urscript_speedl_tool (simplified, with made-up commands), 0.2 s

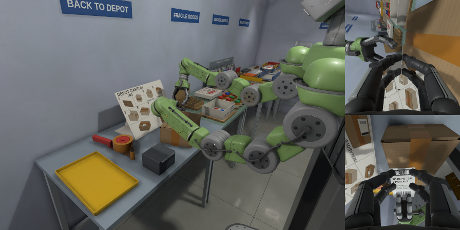R 54 433 1141, -16 86 -48, 95 0 -31, 30, tips 18 -23 146, 18 23 147, -18 23 147, -18 -23 147. L 24 430 1039, 27 39 88, -10 92 -37, 0, tips 19 5 146, 18 -7 147, -18 -8 146, -18 4 146. Base. Camera 614, 1 41 91, 100 -3 0

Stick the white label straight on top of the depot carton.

right: speedl(in_tool([0.000, 0.000, 0.000, 0.00, 0.00, 0.00]), a=5)
right: rq_move(194)
right: set_thumb([0.000, 0.000, 0.000])
right: set_index([0.000, 0.000, 0.000])
right: set_middle([0.000, 0.000, 0.000])
right: set_ring([0.000, 0.000, 0.000])
left: speedl(in_tool([-0.002, -0.001, 0.031, 0.04, 0.07, 0.06]), a=5)
left: rq_move(255)
left: set_thumb([0.000, 0.000, 0.000])
left: set_index([0.000, 0.000, 0.000])
left: set_middle([0.000, 0.000, 0.000])
left: set_ring([0.000, 0.000, 0.000])
set_base([0.000, 0.000, 0.00])
